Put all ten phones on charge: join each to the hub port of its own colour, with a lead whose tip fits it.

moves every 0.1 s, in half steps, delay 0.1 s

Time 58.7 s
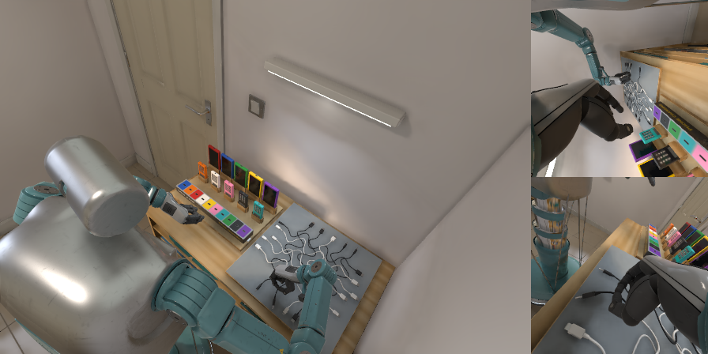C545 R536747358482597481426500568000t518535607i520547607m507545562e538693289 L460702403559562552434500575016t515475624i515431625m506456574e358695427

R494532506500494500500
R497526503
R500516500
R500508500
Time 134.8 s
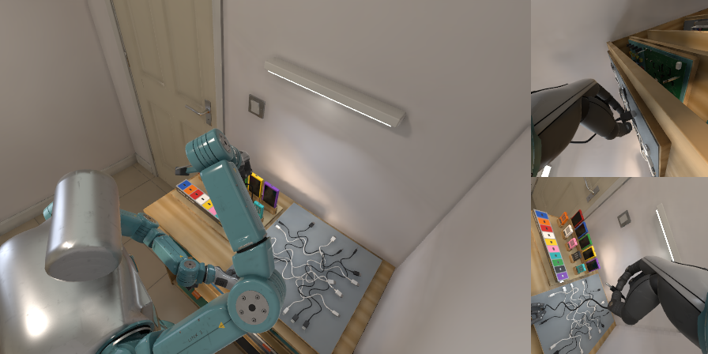C545 R501631375528596494523500597000t520536606i521553608m507546562e512624302 L507748370564543564427509568009t515471624i515437625m506457574e405732404

Lt500497500i500505500
Lt500497500i501505500
Lt500499500i500502499
Lt501496499i501505498m500500499
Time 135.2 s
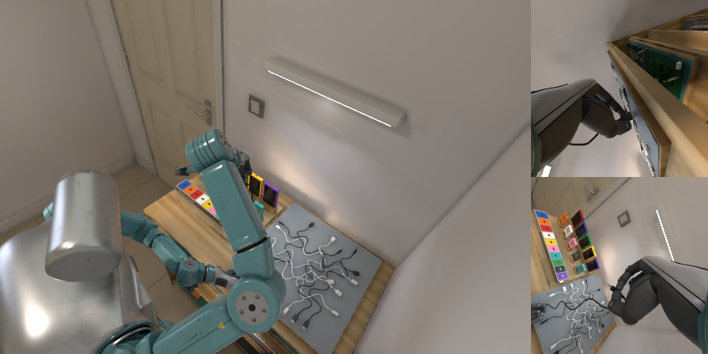C545 R501631375528596494523500597000t520536606i521553608m507546562e512624302 L507748370564543564427509568005t515469624i516441626m506457574e405732404

Lt501492498i501509497m500500497
Lt501490497i502510497
Lt501489497m500500497
Li502510497m500500497
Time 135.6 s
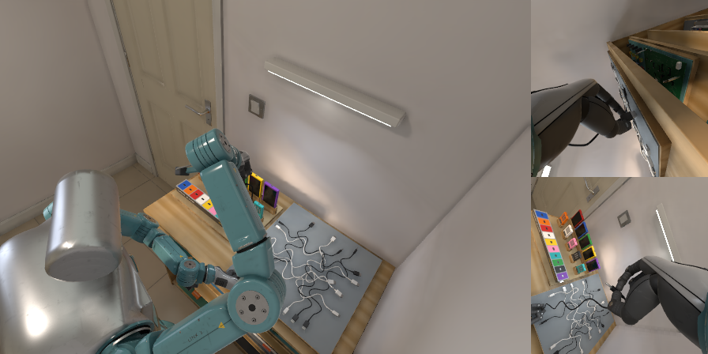C545 R501631375528596494523500597000t520536606i521553608m507546562e512624302 L507748370564543564427509568004t515468624i516442625m506457572e405732404

Lm500500497
Lm500500497
hold
L500496500t501484495i502516494m500500497
L500490500501502503500t503476491i504524489m500500497
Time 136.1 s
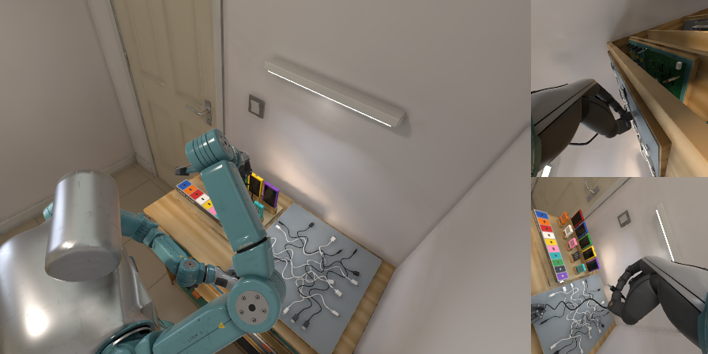C545 R501631375528596494523500597000t520536606i521553608m507546562e512624302 L507748370564543564427509568004t515468624i516442626m506456568e405732404

L500476500502506505500t503475490i504524489m500500497
L500462500502510505500t503474490i505524489
L497448503503512508500m500499498
L493434508502514512500
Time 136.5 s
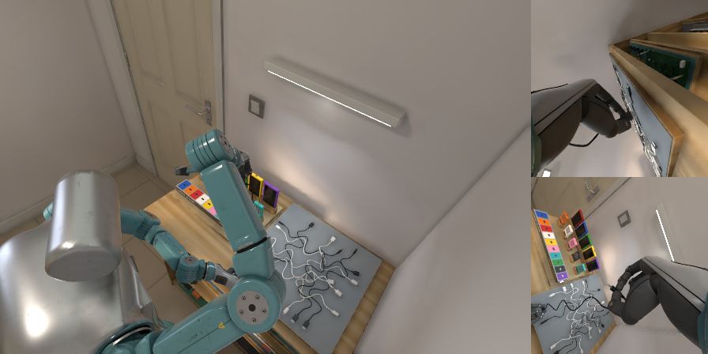C545 R501631375528596494523500597000t520536606i521553608m507546562e512624302 L507743370566544561430506571003t515467624i516443625m507456564e407730407

L490424513500512511500e528452548
L485420520498508510500
L479420530495504511500
L472418536494502510500
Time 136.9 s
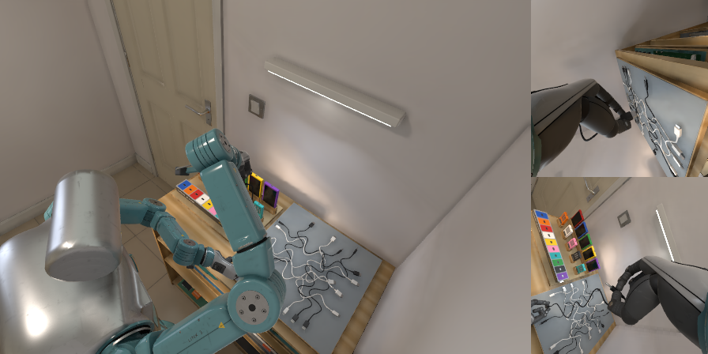C545 R501631375528596494523500597000t520536606i521553608m507546562e512624302 L505728373567548556435501576003t515467624i516443625m507455563e412721416

L471416540494498510500
L470416542494498510500
L473424539492498510500
L477434534493498508500
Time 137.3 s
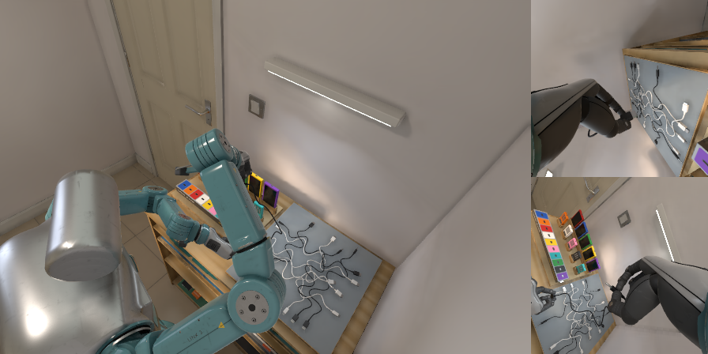C545 R501631375528596494523500597000t520536606i521553608m507546562e512624302 L499710381563556553436500577003t515467624i516443625m507455563e414711425

L483450525495496507500
L489468517
L494482508499498502500
L498492504
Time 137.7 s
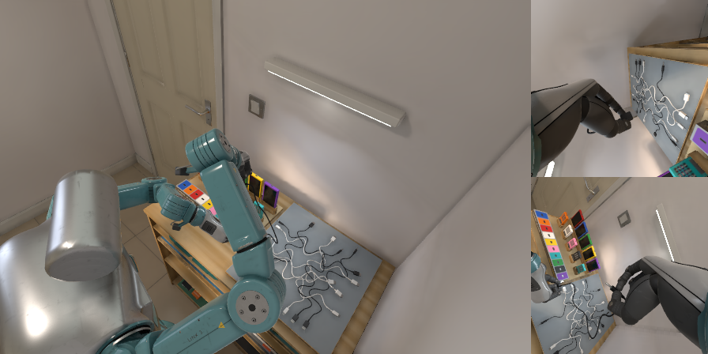C545 R501631375528596494523500597000t520536606i521553608m507546562e512624302 L495699386560561552435500576003t515467624i516443625m507455563e415704429

hold
hold
R500504504501498498500 L498500506
R502512512502494496500 L497498514
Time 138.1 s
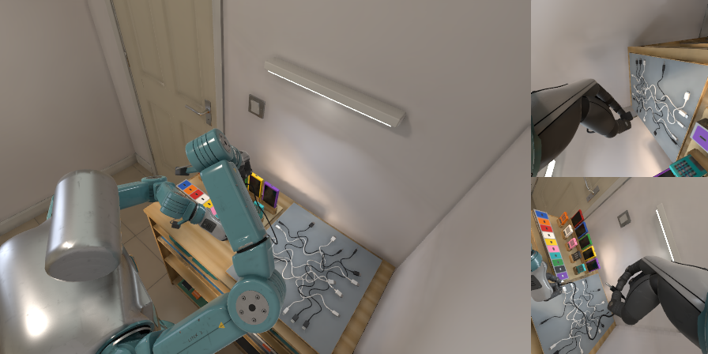C545 R501631375528596494523500597000t520536606i521553608m507546562e512624302 L494698387560561552434500575003t515467624i516443625m507455563e415703430

R504524523503488493500 L493494527501498498500
R505534535503482488500 L491492537
R508546544504476484500 L487490549503496497500
R508554553507472483500 L484488556503494497500
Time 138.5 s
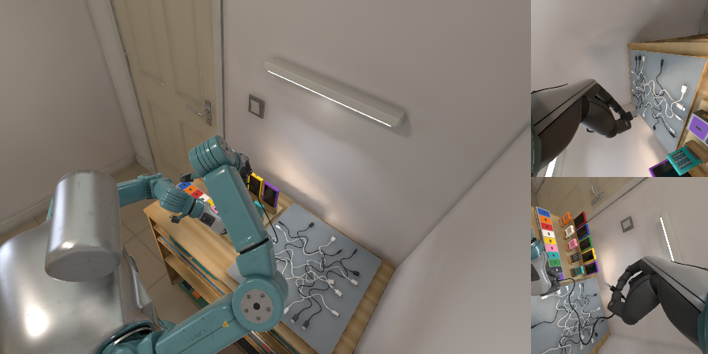C545 R502638382537593500510496599000t520536606i521553608m507546562e514629304 L492697395559560554433500574003t515467624i516443625m507455563e409702434

R512560555508470481500 L481486561503494497500
R511560557506470479500 L483486562503496497500
R510560556506470479500 L482486564503496497500
R510560556508468481500 L482486564503494497500
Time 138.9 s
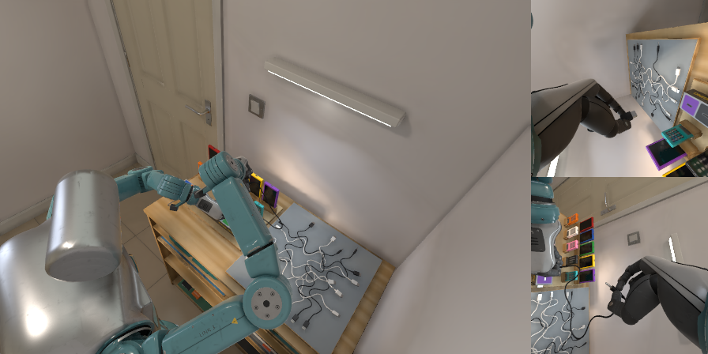C545 R505649393547587512490492599000t520536606i521553608m507546562e518636306 L489694406559557557431499572003t515467624i516443625m507455563e402701438

R511560557508468481500 L482488564504494495500
R514560555508468480500e511544511 L483488562504494495500
R511562557506470479500e509540510 L481486563503494497500
R512560555506470481500t501511494i501488491 L481486563503496497500
